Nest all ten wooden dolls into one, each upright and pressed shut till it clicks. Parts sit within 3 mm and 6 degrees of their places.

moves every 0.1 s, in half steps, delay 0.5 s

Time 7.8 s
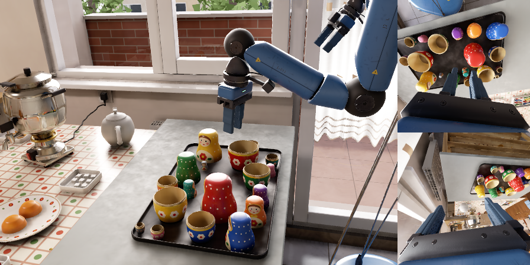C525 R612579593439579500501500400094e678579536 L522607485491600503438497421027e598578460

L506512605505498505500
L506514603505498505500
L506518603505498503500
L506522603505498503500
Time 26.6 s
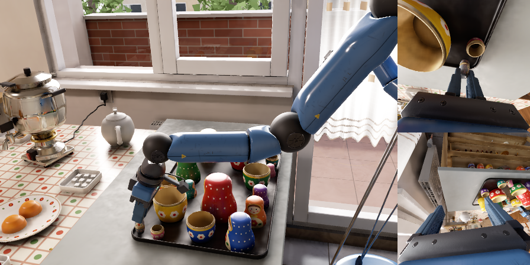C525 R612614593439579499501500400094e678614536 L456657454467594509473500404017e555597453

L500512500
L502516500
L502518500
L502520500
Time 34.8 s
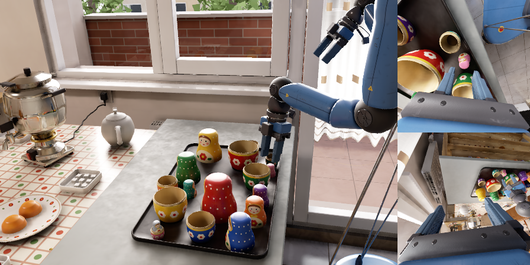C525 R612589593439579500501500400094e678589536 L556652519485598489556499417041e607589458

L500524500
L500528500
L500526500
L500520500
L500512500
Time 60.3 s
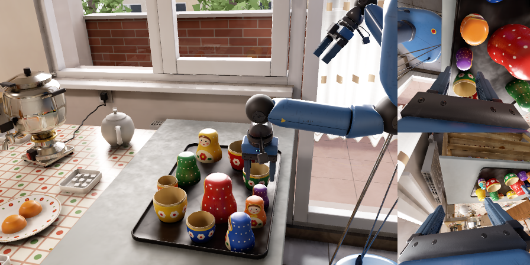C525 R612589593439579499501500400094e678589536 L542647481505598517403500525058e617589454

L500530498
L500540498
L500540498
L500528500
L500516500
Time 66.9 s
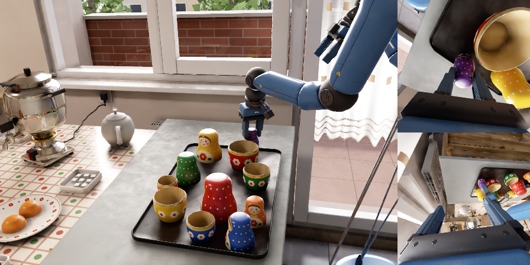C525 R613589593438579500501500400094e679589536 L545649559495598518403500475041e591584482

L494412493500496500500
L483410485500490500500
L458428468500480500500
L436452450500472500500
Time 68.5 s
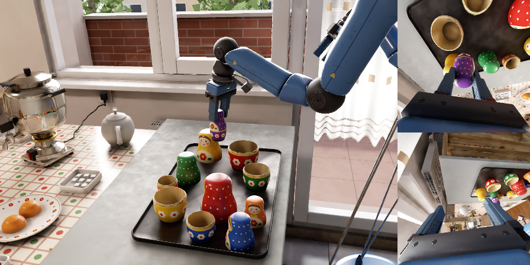C525 R612589593439579499501500400094e678589536 L512619532487598513431500428041e581582477

L428516440498464502500
L430524439498466502500
L437534446500470500500
L448538456500476500500
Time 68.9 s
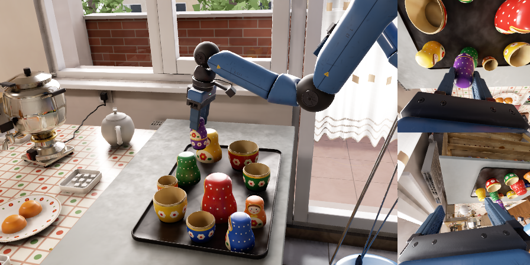C525 R612589593439579499501500400094e678589536 L496619518484598509452500412041e573580475

L468538472500484502500
L485532487500492502500
L497518497
hold
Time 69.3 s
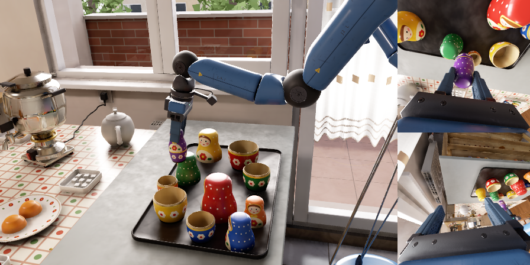C525 R612589593439579499501500400094e678589536 L479624505482598504478500403041e564576473

L502500502
hold
L500502500
L502514500
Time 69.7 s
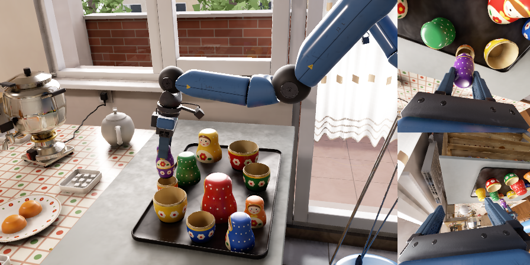C525 R612589593439579500501500400094e678589536 L471632498481598502491500400041e559573472

L502528500
L502540500
L502544500
L500542500
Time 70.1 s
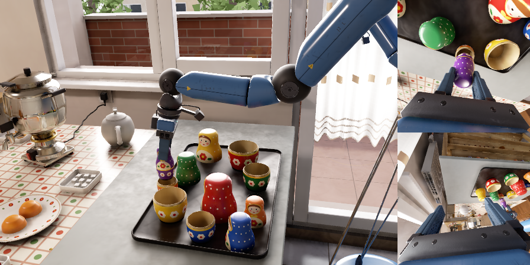C525 R612589593439579499501500400094e678589536 L471633498481598502491500400041e559573472

L498536502
L498526502
L500516502500500500510
L502512500
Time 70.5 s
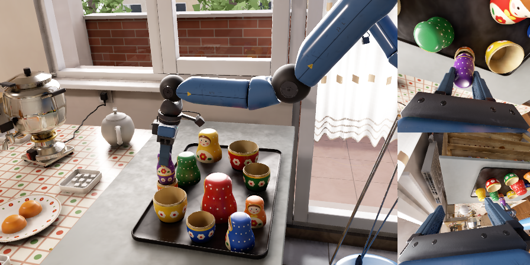C525 R612589593439579500501500400094e678589536 L471639498481598502491500400041e558572472

hold
hold
hold
hold
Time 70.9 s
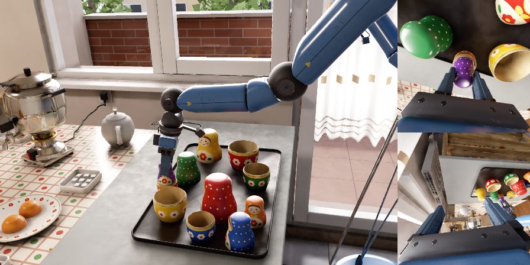C525 R612589593439579500501500400094e678589536 L471646499481598502491500400041e556571473

L500480500
L502460500500498500515
L515442493500492500500
L531434483500486500500
L553444468500476500500
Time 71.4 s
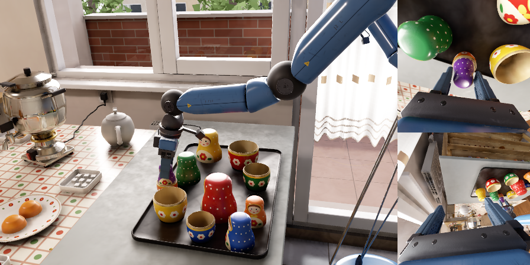C525 R612589593439579499501500400094e678589536 L471648499481598502491500400051e556571473

L570464456500466498500
L580480452500462498500
L580488452500462498500
L580494452500462498500
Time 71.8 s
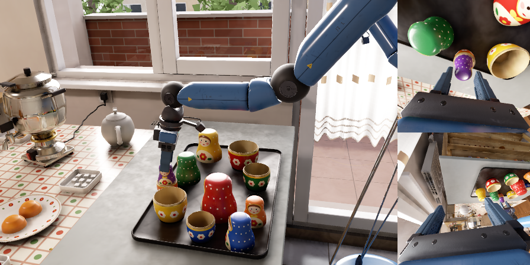C525 R612589593439579499501500400094e678589536 L472640498481598501493500400051e559573472

L580498452500462498500
L582502452500462498500
L582506452500462500500
L580510452500462500500
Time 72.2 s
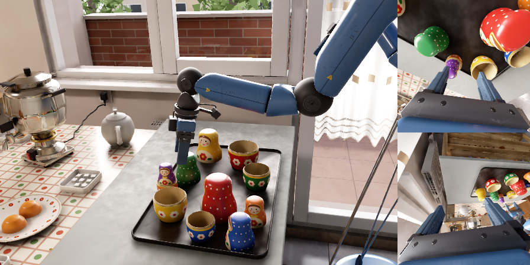C525 R612589593439579499501500400094e678589536 L486631490481598497516500401066e573581467

L580514452500462498500
L580520454500462498500
L578526455500464498500
L571536458500468498500
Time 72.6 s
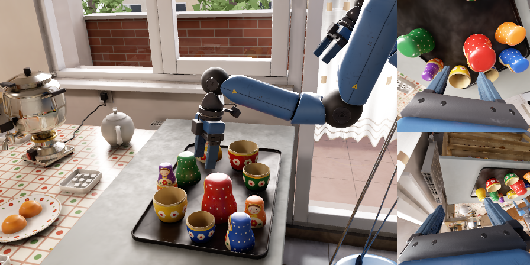C525 R612589593439579499501500400094e678589536 L504630479484598492544500410066e589587462

L560544465500472500500
L539546480500482500500
L515542493
L503524497
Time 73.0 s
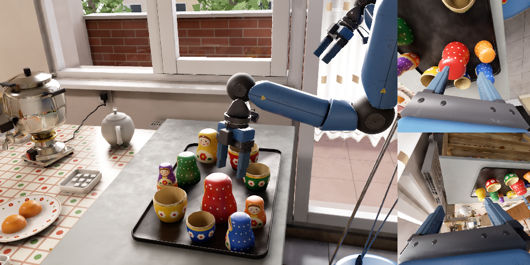C525 R612589593439579499501500400094e678589536 L522633468487598488568500427066e606589457

L500508500500500500500
hold
hold
L500514500
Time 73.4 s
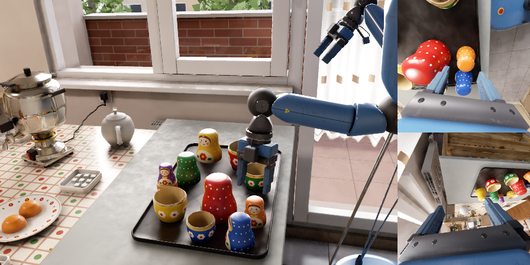C525 R612589593439579499501500400094e678589536 L534642461490598486581500442066e619588454

L500532500
L500542500
L500544500
L500532500
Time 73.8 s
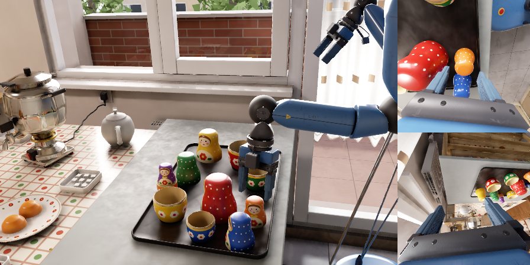C525 R612589593439579499501500400094e678589536 L535646461490598486582500442066e620588454

L500518500
hold
hold
L500500500500500500460
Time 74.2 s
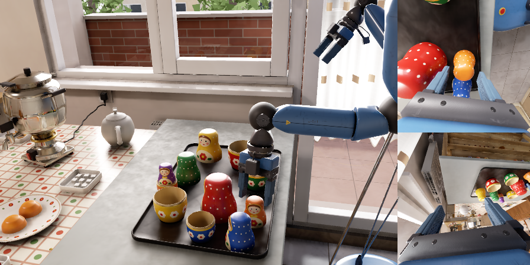C525 R612589593439579499501500400094e678589536 L535652461490598486582500442066e619588454

L500500500500500500460
L500500500500500500460
hold
hold
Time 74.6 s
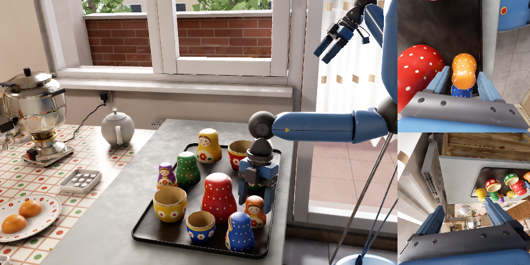C525 R612589593439579500501500400094e678589536 L535657461490598486582500442066e619588454

L500500500500500500460
L500500500500500500490
L500500500500500500490
L500500500500500500490
hold
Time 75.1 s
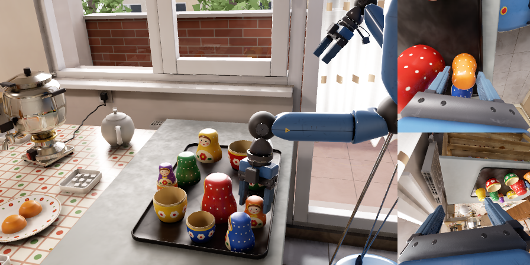C525 R612589593439579499501500400094e678589536 L535657461490598486582500442055e619588454

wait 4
L500482500
L500462500
L500442500
L500426500
L500410500
L495406503500502500500
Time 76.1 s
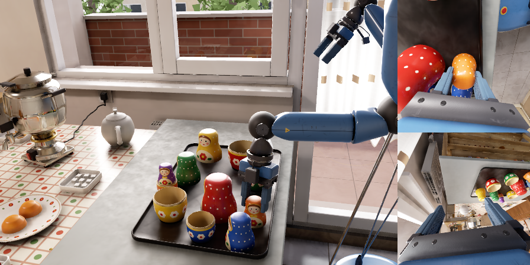C525 R612589593439579500501500400094e678589536 L535657461490598486582500442048e619588454

L472418514500514500500
L449436527500528498500
L436454536500534498500
L435470538500534500500
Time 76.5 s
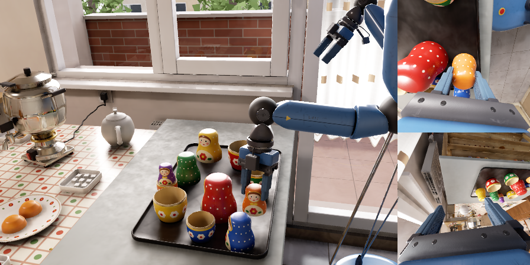C525 R612589593439579500501500400094e678589536 L535645461490598486582500442048e620588454

L434478536500534500500
L434480536500536502500
L436484536500536502500
L436488536500534500500
